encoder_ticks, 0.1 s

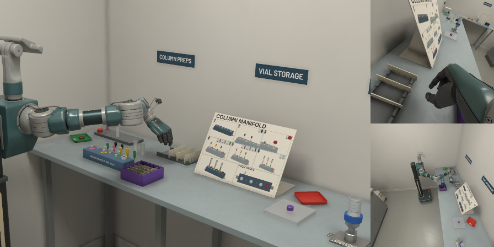R joints 101 53 -107 89 -122 98 -38, 610 -385 951, 33 -8 -94, -18 -98 2, 3, tips 15 34 124, 16 59 125, 7 43 74, -10 40 66, -21 39 59. Torso joints 635. Base. Camera -1134 -1576 1633, 82 51 -27, 54 -84 3
3199,2653,829,3066,655,3165,1612,3,15,34,124,16,59,125,7,43,74,-10,40,66,-21,39,59,635,0,0,2048

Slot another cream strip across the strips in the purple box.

3169,2541,844,2883,662,3108,1554,2,15,34,124,16,60,125,6,43,74,-10,40,66,-21,40,59,635,0,0,2048
